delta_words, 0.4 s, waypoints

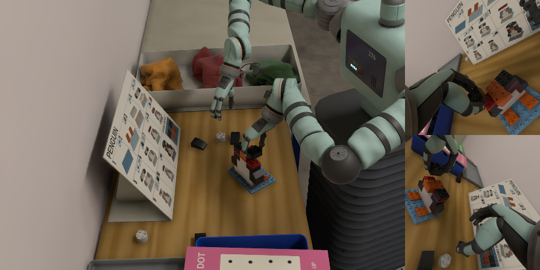R 6 922 1198, 0 100 -1, -63 0 -78, 54, tips 13 6 104, 20 72 105, 5 72 105. L 87 939 1023, 1 100 0, 86 -1 51, 26, tips 13 -19 104, 20 -57 105, 6 -57 105. Base. Camera 1083, -4 65 76, 100 7 0

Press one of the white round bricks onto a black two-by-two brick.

R left 16 down 81 away 45 ccw 6 open 1t500500500i500500500m500500500 L left 3 down 5 away 1 tipleft 1 close 15t502475492i499513496m499512495 B500500500
